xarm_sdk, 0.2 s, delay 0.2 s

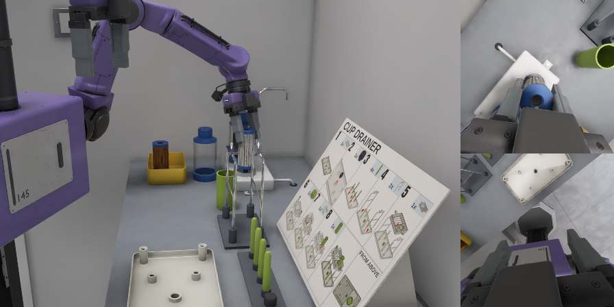R 350 -78 1174, 0 0 -100, 0 -100 0, 94. L 438 472 908, 29 -19 -94, -55 -83 0, 45. Base. Camera 813 -777 1296, -31 90 -32, 94 33 2
right.set_servo_cartesian([349.6, -77.6, 1174.2, -180.0, 0.0, 0.0])
right.set_gripper_position(850)
left.set_servo_cartesian([437.5, 471.6, 908.0, 179.7, -20.2, -33.3])
left.set_gripper_position(411)
base.move(0.0, 0.0, 0.0)

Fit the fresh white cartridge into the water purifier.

right.set_servo_cartesian([350.0, -78.0, 1174.1, -180.0, 0.0, 0.0])
left.set_servo_cartesian([437.3, 471.4, 885.9, 179.9, -20.0, -33.4])
left.set_gripper_position(366)
